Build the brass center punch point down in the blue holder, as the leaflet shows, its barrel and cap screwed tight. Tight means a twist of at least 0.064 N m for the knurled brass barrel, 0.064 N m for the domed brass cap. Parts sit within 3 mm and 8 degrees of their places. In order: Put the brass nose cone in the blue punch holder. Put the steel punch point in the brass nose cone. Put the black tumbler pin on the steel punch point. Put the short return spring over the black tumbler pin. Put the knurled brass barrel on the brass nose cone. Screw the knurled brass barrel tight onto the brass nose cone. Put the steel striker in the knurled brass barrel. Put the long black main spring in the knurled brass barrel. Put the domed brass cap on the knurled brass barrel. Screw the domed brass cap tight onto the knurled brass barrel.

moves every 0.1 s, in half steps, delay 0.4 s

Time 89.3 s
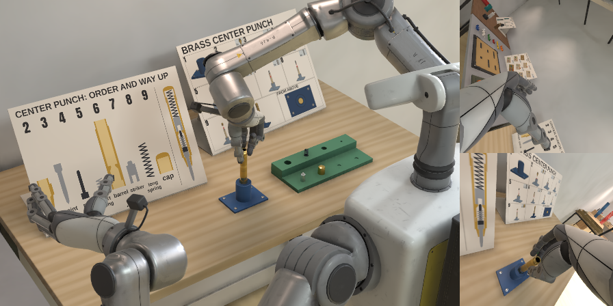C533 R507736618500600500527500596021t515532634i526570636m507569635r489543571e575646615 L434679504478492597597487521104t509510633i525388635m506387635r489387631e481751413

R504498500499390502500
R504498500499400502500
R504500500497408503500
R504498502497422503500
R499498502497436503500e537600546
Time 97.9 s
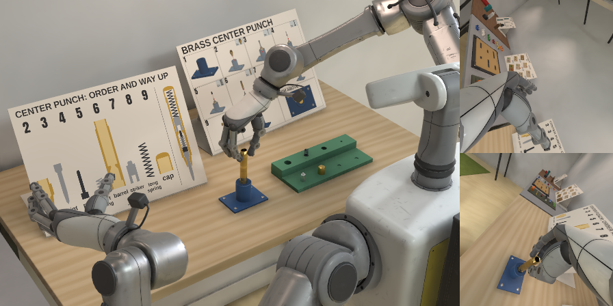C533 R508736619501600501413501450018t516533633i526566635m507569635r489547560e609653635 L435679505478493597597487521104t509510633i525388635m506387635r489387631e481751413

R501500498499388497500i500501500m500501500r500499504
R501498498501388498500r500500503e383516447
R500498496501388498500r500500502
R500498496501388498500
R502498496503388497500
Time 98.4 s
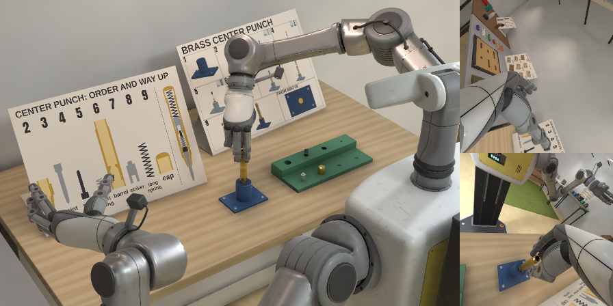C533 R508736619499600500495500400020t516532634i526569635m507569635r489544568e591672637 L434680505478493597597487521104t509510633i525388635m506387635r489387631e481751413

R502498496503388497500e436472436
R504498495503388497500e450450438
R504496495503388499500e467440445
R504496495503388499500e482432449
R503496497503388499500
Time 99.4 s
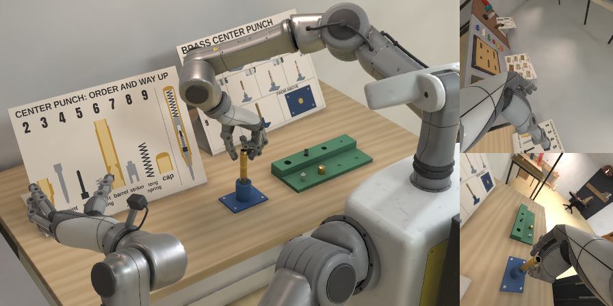C533 R507736618499600500593501537021t515532634i526569635m507570635r489544571e562658612 L434679504478492597597487521104t509510633i525388635m506387635r489387631e481751413

R504496500500390500500
R504498500499390502500
R506498500499388502500
R507498499499388502500
R505498498499390502500
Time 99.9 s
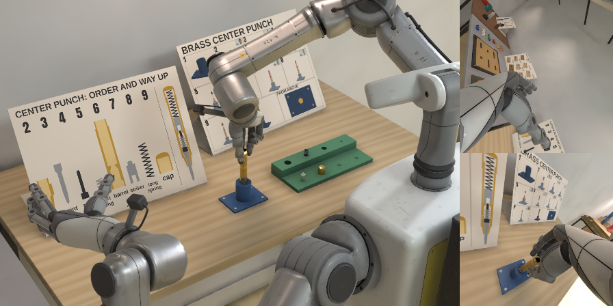C533 R507736618500600500518500598021t515532634i526569635m507570635r489544571e574645614 L435679504478492597597487521104t509510633i525388635m506387635r489387631e481751413

R504498500499394502500
R504498502499400502500
R506500502497414501500
R504500502497432503500e547554537
R501498503497460503500
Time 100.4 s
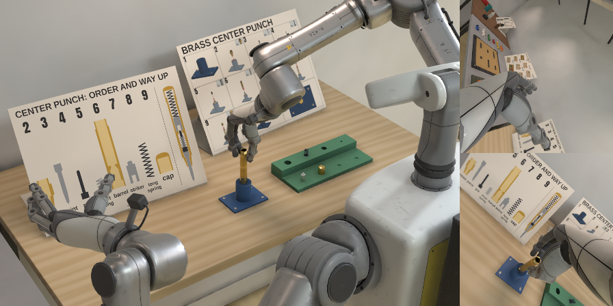C533 R508736618501600500428501569021t515532634i526569635m507570635r489544571e597645627 L435679505478492597597487521104t509510633i525388635m506387635r489387631e481751413

hold
R503498499
R503498497499500502500
hold
hold
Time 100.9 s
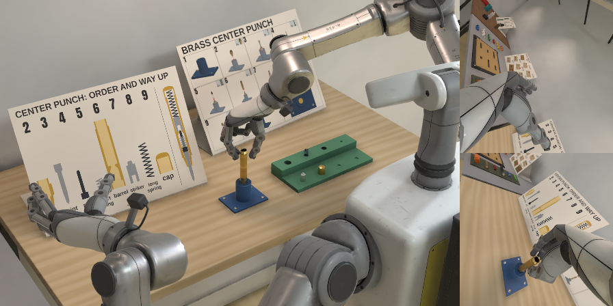C533 R508736618501600500401501517021t515532634i526569635m507570635r489544571e611657637 L435679505478493597597487521104t509510633i525388635m506387635r489387631e481751413

Rt500501500i500498500m500498500
R502498501500502500500t501505500i500495500m500495500
Rm500495500
R503498499500502500500t501504500i500495500m500495500
Rt501504500i500496500m500495500
R504500500500504500500t500505499i499497499m500498499
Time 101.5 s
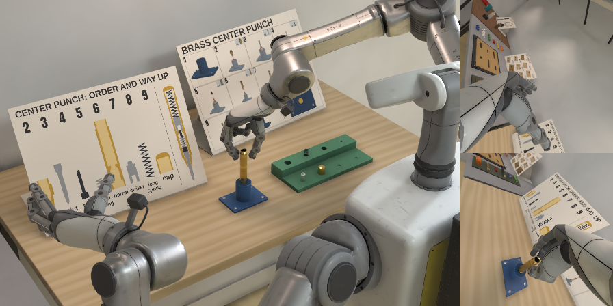C533 R508736618500600500401500517021t515532634i526569635m507570635r489544571e612657638 L435679505478493597597487521104t509510633i525388635m506387635r489387631e481751413

R504500500500514500500t502517494i498492497m500493496r500500498
R503498499500526500500t503527489i497488495m499489494r500500497
R501498498500544500500t502524490m499490495r500500497
R502498496502560501500t502523491i497486495m499490496r500500497
R503498497502568501500t502522491r500500497
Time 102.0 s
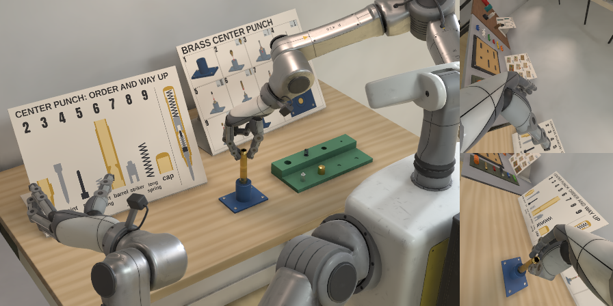C533 R508736618500600500402500519010t516536635i526563636m507563636r489544571e611657637 L435679505478493597597487521104t509510633i525388635m506387635r489387631e481751413

R503498499502570501500t502521492r500500497
R503498499501566498500t501521492i498488496r500501497e438472461
R503498499501558498500t501520492i498490496m500490495r500501497
R503498499503536499500t501518493i498491497m500491496r500501497
Rt501517494i498493497m500491496r500501497
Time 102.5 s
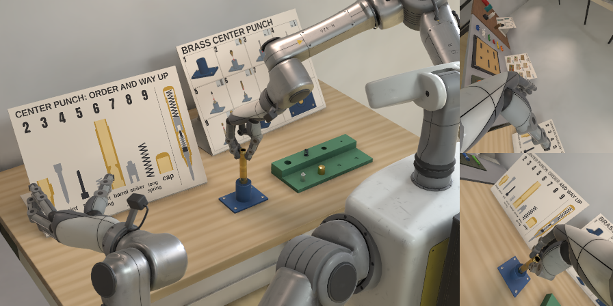C533 R508736618500600499418500557007t517539634i526562635m506562635r489544566e603648631 L434679504478492597597487521104t509510633i525388635m506387635r489387631e481751413

Rt500513496i498496498m500491496
Rt500514495i498495498r500501498
Rt500511497i499496499m500493497r500501499
Rt500504499i500498500m500497499r500500501
Rt500500499i501500500m499500500
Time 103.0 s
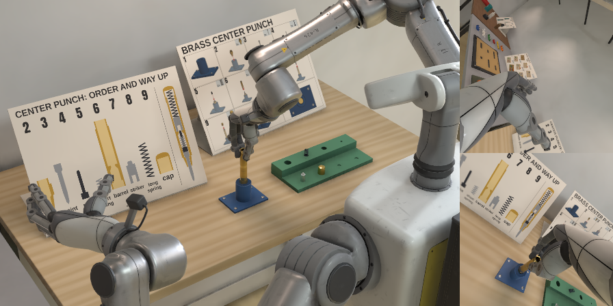C533 R508736618499600500446500584006t517539633i526560635m506564635r489545562e594643624 L434680505478493597597487521104t509510633i525388635m506387635r489387631e481751413

Rt500500499i500501500m500501500r500499501
Rt500500499
Rt500499500i499502500m500501500
Rt500498500i500503500m500503500
Rt499494501i500509500m500507500r500499503
R503496499t499494501i500510500r500499506
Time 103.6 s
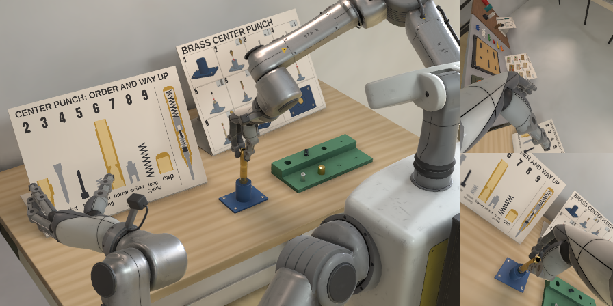C533 R508736618500600500446500584009t516537633i527561635m506565636r489546561e593643624 L434679505478493597597487521104t509510633i525388635m506387635r489387631e481751413

R503484499i499506500m501503500r500498507
R503468499r500499506
R503458499r500499504
R503456499i500499500m500499500
R503470499
Rr500500501
